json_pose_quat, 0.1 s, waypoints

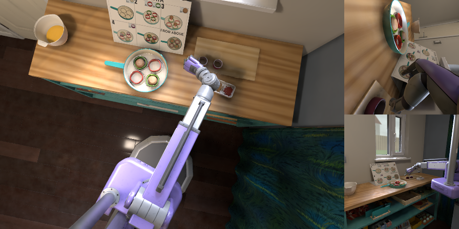R 739 142 90, 65 12 -75, -17 99 1, 41, tips 15 6 122, 15 89 122, 7 36 86, -8 31 78, -18 32 70. Base. Camera 364 61 1105, 7 4 -100, 47 -88 0
{"arm": {"position": [0.739, 0.142, 0.090], "rotation": [0.353, -0.078, 0.932, 0.034], "gripper": 0.041, "thumb": [0.015, 0.006, 0.122], "index": [0.015, 0.089, 0.122], "middle": [0.007, 0.036, 0.086], "ring": [-0.008, 0.031, 0.078], "little": [-0.018, 0.032, 0.070]}, "base": [0.000, 0.000, 0.000]}

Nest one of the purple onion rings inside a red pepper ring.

{"arm": {"position": [0.785, 0.101, 0.081], "rotation": [0.355, -0.020, 0.935, 0.012], "gripper": 0.042, "thumb": [0.015, 0.005, 0.122], "little": [-0.018, 0.033, 0.071]}, "base": [0.000, 0.001, 0.000]}
